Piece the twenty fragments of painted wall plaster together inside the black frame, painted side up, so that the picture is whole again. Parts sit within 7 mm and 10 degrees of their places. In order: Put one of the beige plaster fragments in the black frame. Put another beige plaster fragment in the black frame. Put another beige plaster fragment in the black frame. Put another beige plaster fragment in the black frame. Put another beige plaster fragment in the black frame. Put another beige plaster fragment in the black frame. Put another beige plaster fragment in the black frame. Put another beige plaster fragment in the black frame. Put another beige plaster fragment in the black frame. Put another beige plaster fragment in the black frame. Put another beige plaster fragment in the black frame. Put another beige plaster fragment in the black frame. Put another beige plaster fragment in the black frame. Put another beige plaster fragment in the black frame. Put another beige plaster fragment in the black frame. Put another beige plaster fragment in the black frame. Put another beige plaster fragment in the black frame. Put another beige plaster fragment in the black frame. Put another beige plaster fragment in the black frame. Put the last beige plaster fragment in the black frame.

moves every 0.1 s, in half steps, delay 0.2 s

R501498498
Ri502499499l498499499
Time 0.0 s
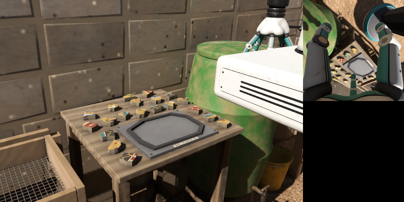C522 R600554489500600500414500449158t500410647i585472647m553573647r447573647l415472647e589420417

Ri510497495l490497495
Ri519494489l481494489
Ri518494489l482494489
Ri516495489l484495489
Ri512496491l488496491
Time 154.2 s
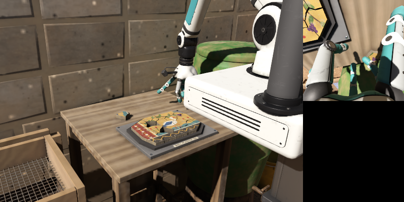C522 R533606535500600499557501582053t500465647i610464631m520528647r480528647l387463629e552462476

R511522563
R506516533
hold
hold
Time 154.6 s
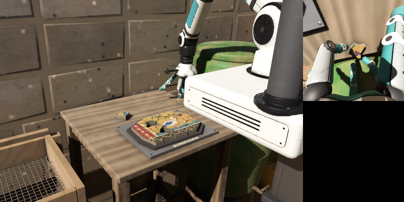C522 R535610549500600499554501584053t500465647i610464631m520528647r480528647l387463629e553471483

hold
hold
hold
R500516500
R500532500
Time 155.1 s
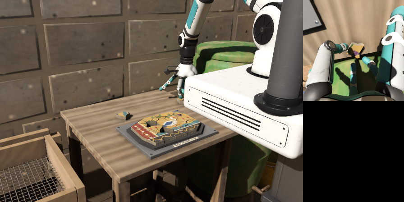C522 R535609549500600500554500584053t500465647i610464631m520528647r480528647l387463629e553471483

R501532498
R501522498
R501510498500498500500
hold
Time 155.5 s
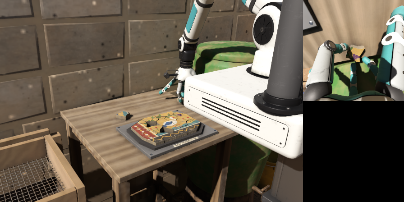C522 R535615549500600500554500584053t500465647i610464631m520528647r480528647l387463629e552475485

hold
Rt500503500i502499498m499498500r502498500
R501496498t500507500m497495500r504495500
Rt500510500m495492500r505493500
Rt500511500m494491500r506491500
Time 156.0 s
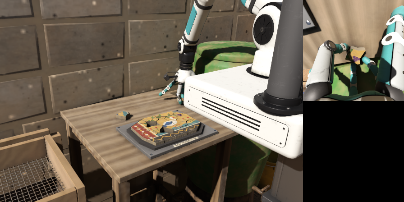C522 R535616549500600500554500584051t500467647i611464631m520527647r480527647l387463629e552475485

Rt500511500m493490500r507491500
Rt500503499m498498499r501499499
Rt500504497i500501500m497497497r502499498l503501503
Rt500504496i498501502l505502504
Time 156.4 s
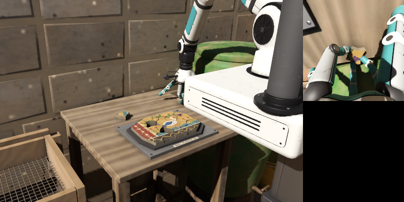C522 R535616549500600500554500584036t500475649i611464631m516522649r484520649l387463629e552475485

R503494499i497501502m497496497r503499498l506502505
R503472499i498500501l506502505
R499450496500498500500
R493448483500480500500i495502503l504501503
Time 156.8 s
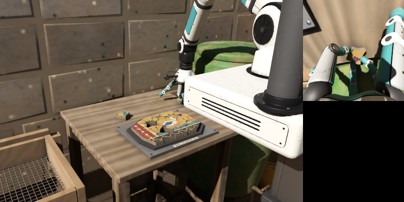C522 R535615549500600500554500584037t500475647i608465634m516522647r484521647l392465633e553474484

R483460467500458500500i495502504l504501503
R474478451500436500500
R469490441500420500500
R467498434500414500500
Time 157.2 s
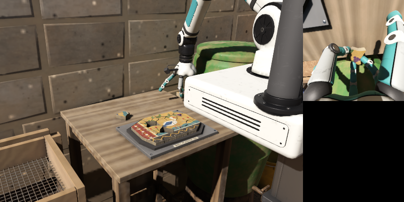C522 R532606544500600500534500594037t500475647i603467637m517522647r484521647l397467637e551466479

R465498432500412500500
R467498434500412500500
R467498434500412500500
R467500434498412499500
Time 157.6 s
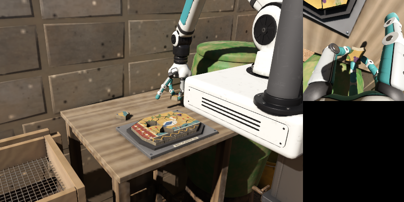C522 R524605530500600500470500595037t500475647i602467638m517522647r484521647l398467638e547460473

R467498434498412499500t500503499r503500499
R467498434500412500500
R467498434499412502500
R467498434497412501500
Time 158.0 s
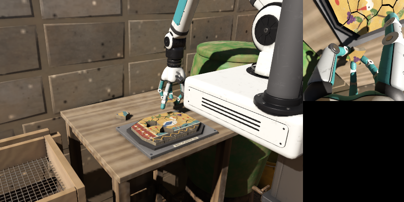C522 R517605516500600500418500557037t500475647i602467638m517522647r484521646l398467638e542457466

R467498434500412500500
R467498434500412500500
R467498434500412500500
R468498437499412502500
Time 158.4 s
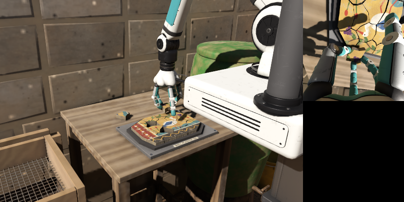C522 R509605502500600500400500493037t500475647i602467638m517522647r485522646l398467638e537454460

R469498435497412501500
R469498435500412500500
R468498437500414500500
R473502447499428502500
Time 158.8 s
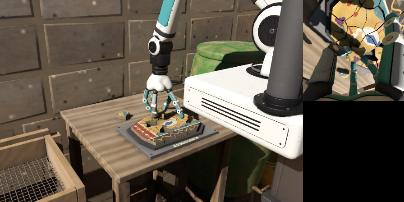C522 R501605488500600500426500433037t500475647i602467638m517522647r485522646l398467638e532452453

R481504462499448502500
R492504480500472500500
R500500494498490499500
hold
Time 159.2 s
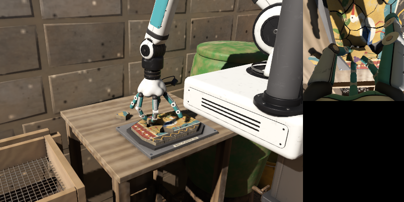C522 R495606478500600500465500406037t500475647i602467638m517522647r485522646l398467638e528452449

hold
R503504503501506503500
R504508506502510501500
R505510504500508500500
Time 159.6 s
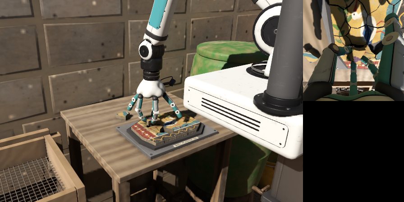C522 R495606478500600500467500406037t500475647i602467638m517522647r485522646l398467638e528452450

R502510501
R503508499
R503504499
hold
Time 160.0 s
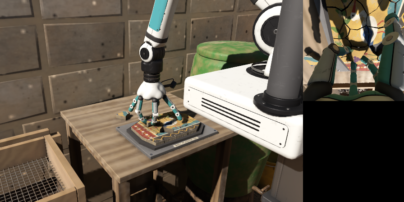C522 R495609479500600500462500407037t500475647i602467638m517522647r485522646l398467638e527454451

hold
R502498501
hold
hold
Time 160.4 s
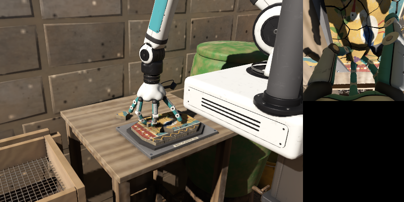C522 R495610479500600500462500407037t500475647i602467638m517522647r485522646l398467638e527454451

hold
R503500499t500502499m498498499r501500500
Rt500501500m500499500r500499500
Rt500499500m500501500r500501500
Rm500501500r500501500
R502496501t500499500m501501500r499502500
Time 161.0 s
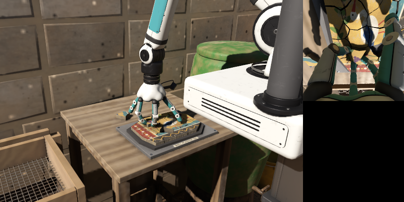C522 R495610479500600500462500407038t500475647i602467638m517523647r484522647l398467638e527454451

R502494501t500498500m501501500
R504486499t500494500i504499497m502504500r497504500l496499497
R501480503t500491499i507498494m504506499r495507500l492498494
R482480517t500489499i508497493m505508499r493509500l491497493
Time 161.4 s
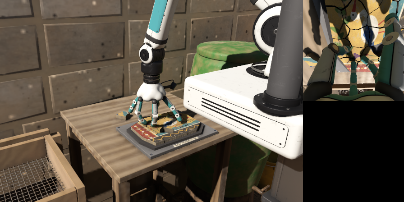C522 R495609479500600500462500407042t500473647i602467638m518524647r483523647l398467638e527453451

R460486538500502500500t500492500i507498494r495506500l493498494
R437494557m502503500l496498496
R422498571500504500500i503499498
R416498578500504500500
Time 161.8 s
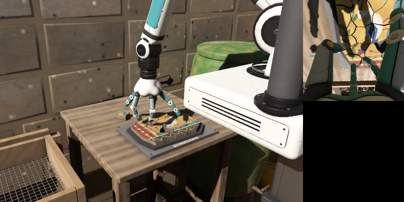C522 R489606484500600500462500408062t500461647i610464631m523531647r477531647l389464631e526455452

R418500576l499500499
R431512564502502501500
R449522546
R475516525501502503500
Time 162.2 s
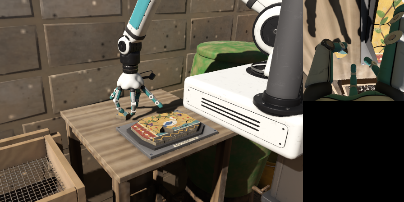C522 R471606501501600500460500408063t500461647i613464629m523532647r477532647l388463629e519467458

hold
hold
R503496499500500500500
hold
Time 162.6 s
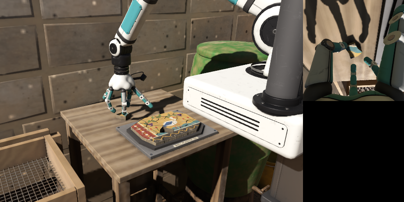C522 R466609506500600500459500409063t500461647i613464629m523532647r477532647l387463629e517470460

hold
R502516501
R502532501
R503532499
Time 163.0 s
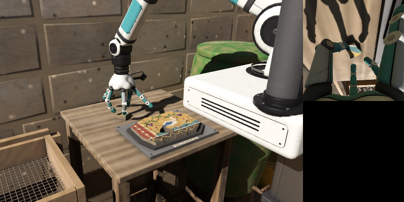C522 R466610506500600500459500409063t500461647i613464629m523532647r477532647l387463629e516472461

R504520499
R504508499
hold
hold
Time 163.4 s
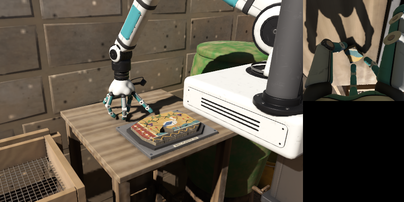C522 R466616506500600500459500409063t500461647i613464629m523532647r477532647l387463629e515475462

Rt500502500m499499500r501499500
Rt500506500m497496500r503496500
Rt500509500m495493500r505493500
Rt500511500m493491500r507491500
Rt500511500m493490500r507490500
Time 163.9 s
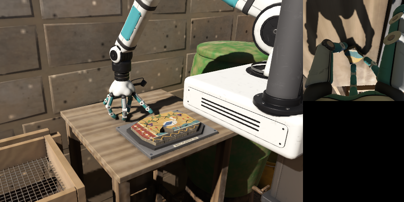C522 R466616506500600500459500409057t500464647i613464629m522530647r478530647l387463629e515475462

Rt500502499m499499499r502497499
Rt500504497i498500501m499497498l503501503
Ri497501503m499497497l504501504
Ri496501503l505502505
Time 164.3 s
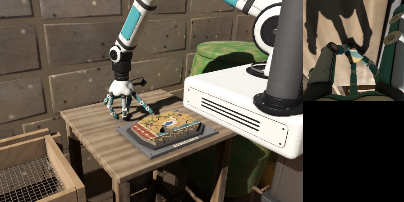C522 R466616506500600500459500409047t500468648i613464630m519526648r482525648l387463629e515475462

Ri494502505r501498499l506502505
R503492499
R502472501i495502504
R505452497500502500500i496501503l503501502
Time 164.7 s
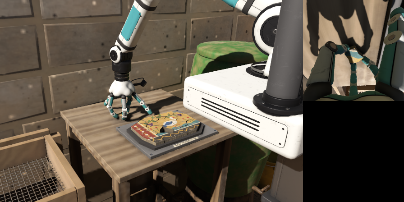C522 R466616506500600500459500409048t500469647i607465634m519526647r482526647l393465635e515475462

R521448482500516500500
R539456464500534500500
R560474446500552500500
R574490434500564500500i499501501l502500501
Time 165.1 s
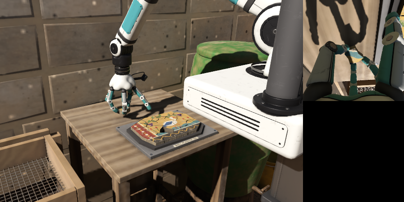C522 R469607503500600500451500413048t500469647i603466637m519526647r481526647l397467637e519466458

R581498427500570500500
R581500427500572500500
R583500426498572499500
R583498426498570499500
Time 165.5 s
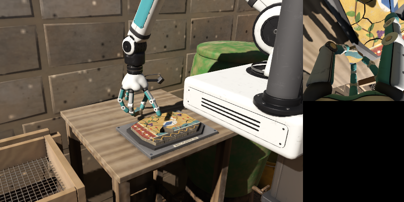C522 R484605489500600501416500446048t500469647i602467638m519526647r481526647l399467638e526455452

R581498427500570500500
R578498429500570500500
R565502441498558499500
R550504457498544499500m500496499r500497499
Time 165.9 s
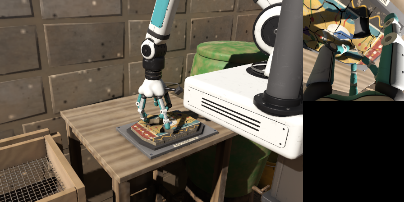C522 R501605473500600501400500496048t500469647i602467638m519526647r481526647l399467638e531448446

R528504478500524500500
hold
R503498499498500499500
hold
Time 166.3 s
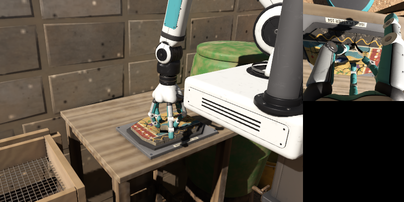C522 R509606465500600501403500523048t500469647i602467638m519526647r481526647l399467638e533446445

hold
R503504499
R505510497500502500500
R505510497
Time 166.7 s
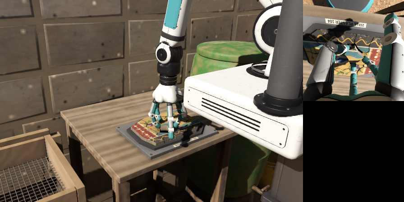C522 R509606465500600500403500523048t500469647i602467638m519526647r481526647l399467638e532447445

R503510499
R503508499
R503504499
hold
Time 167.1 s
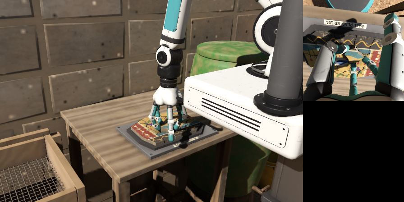C522 R510609465500600500403500524048t500469647i602467638m519526647r481526647l399467638e531449447

hold
R502500501t500503499m500498499r500498499
R502502501t500501500m500499500r500499500
Rt500499500m500501500r500501500
Rr499501500
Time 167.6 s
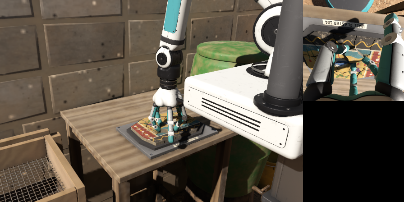C522 R509610465500600500403501524048t500468647i602467638m519526647r481526647l399467638e530449447

R503496499t500499500m501501500r499501500
R503492499r499501500
R503486499t500496500i505498496m503503500r498503500l495499496
R506476502t500492500i508497494m504506500r496506500l492498494
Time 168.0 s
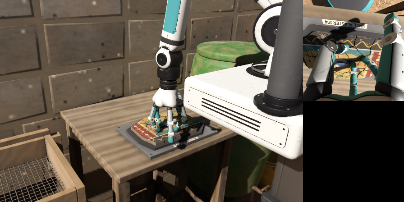C522 R509610465500600500403500524050t500467647i602467638m520527647r480527647l399467638e531449447

R522452509502490501500t500490500i509497493m506508500r494508500l492498494
R542432520502476501500t500489500i506498494m507510500r493509500l494498496
R561436533500462500500t500489500m507510500r493510500l495498496
R575448541498454499500t500489500i502499498m507510500r493510500
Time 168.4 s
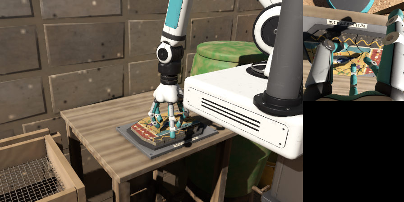C522 R512602466500600500402500519067t500458647i610464632m525533647r476533647l392465633e540442442

R581438543500450500500t500489500i502499498m507510500r493510500
R579420543500450500500t500489500m507510500r493510500l499500499
R569426533501458498500t500489500i503499497m507510500r493509500
R553444526501468498500t500489500m507509500r493509500
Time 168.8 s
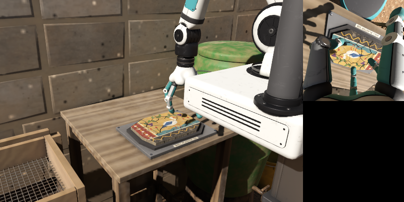C522 R528588475499600500401499484095t500445647i610464632m533545647r468544647l389464631e557434435

R527470513501482498500t500489500m507509500r493509500l498499498
R509490505t500489499i504499496m507509499r493510499
Rt500489499m507510499r493510499
Rt500488500m507510500r493510500l499500499
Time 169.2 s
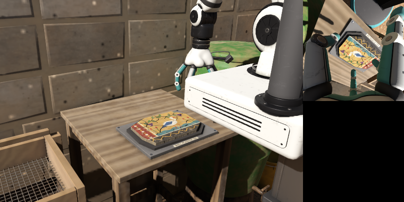C522 R537578479500600500406500465122t500431647i610464632m541556647r460555647l389464631e563431429

Rt500489500m507510500r493510500
R502498501t500489500m506509500r493509500
Rr496506500l498500498
Rt500496500r498503500l498499498
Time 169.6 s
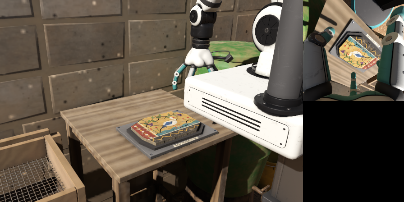C522 R537578479500600500406500465153t500416647i610464631m550569647r450568647l389464631e563431429

hold
hold
Rl499500499
hold
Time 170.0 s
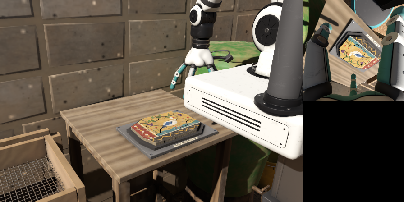C522 R537578479500600500406500465158t500410647i611464631m553573646r447573647l387463629e563431429

hold
hold
Rl498499498
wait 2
Rl499500499
hold
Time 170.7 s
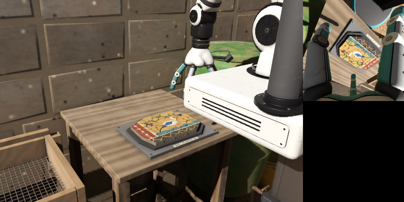C522 R537578479500600500406500465158t500410647i611464631m553573647r447573647l387463629e563431429

hold
hold
hold
hold
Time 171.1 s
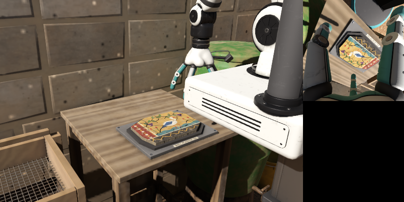C522 R537578479500600500406500465158t500410647i611464631m553573647r447573647l389464631e563431429

Rl498499498
done
